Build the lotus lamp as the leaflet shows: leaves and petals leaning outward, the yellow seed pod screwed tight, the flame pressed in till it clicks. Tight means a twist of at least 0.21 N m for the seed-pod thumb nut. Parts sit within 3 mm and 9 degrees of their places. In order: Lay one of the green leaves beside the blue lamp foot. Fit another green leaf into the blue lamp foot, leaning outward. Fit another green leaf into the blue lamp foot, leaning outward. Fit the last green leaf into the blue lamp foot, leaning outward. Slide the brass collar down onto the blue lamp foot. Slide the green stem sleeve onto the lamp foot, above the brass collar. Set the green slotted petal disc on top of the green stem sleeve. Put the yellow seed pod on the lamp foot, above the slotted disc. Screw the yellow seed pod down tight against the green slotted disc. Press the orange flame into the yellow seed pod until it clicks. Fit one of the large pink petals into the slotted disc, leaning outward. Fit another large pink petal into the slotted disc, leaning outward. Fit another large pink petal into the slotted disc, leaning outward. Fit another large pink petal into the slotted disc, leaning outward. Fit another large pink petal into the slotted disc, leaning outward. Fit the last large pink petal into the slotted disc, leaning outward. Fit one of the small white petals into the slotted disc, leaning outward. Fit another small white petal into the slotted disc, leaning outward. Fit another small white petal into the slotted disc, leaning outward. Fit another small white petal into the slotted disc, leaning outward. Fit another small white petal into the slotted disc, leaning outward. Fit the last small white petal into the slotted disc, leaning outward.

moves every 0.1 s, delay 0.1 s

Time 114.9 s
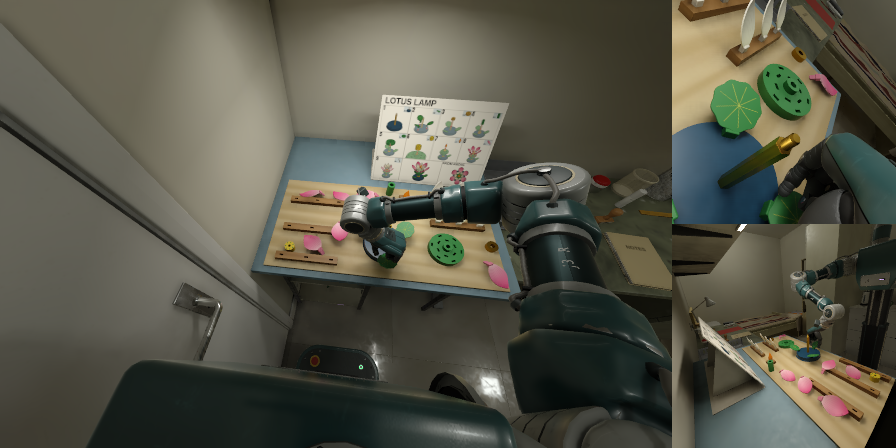C558 R537658322499600491600501496023t514519624i515571625m507543575r490540566l479539559e579571304 E507558

R499499499t500506501i500497501
Rt500504500
Rt500502500i500497500
Ri500497499
hold
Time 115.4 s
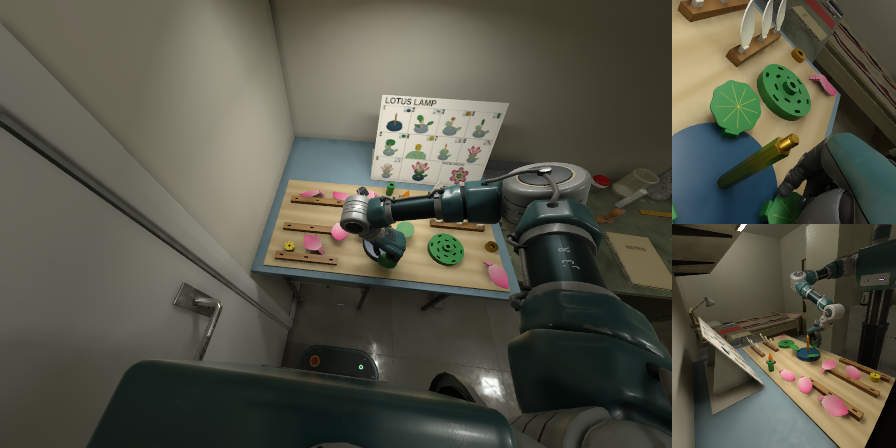C558 R537657322499600491600501496015t515525624i515568626m507543575r490540566l479539559e579571304 E507558

hold
R499494499t500494500i500506500
R500486500500500501500t500489500i500512500
R505478501498500504500
R512474502494498508500
